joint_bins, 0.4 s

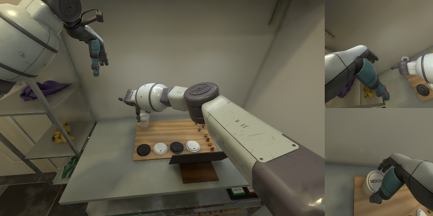R joints 95 2 -110 50 59 -70 95, 908 41 133, 0 0 -100, 83 -56 0, 100, tips 22 -2 153, 34 118 155, 9 120 155. L joints 90 39 -46 100 56 -103 43, 742 196 562, 0 0 -100, -100 0 0, 119, tips 22 14 152, 30 -130 154, 6 -130 154. Torso joints 551. Base. Camera 138 -11 747, 81 -10 -58, -12 -99 0

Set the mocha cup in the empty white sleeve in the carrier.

124 126 128 124 126 130 128 164 128 131 128 128 121 128 128 117 128 128 128 128 128 128 128 128 255 128 128 128 128 128 128 128 128 128 128 128 128 128
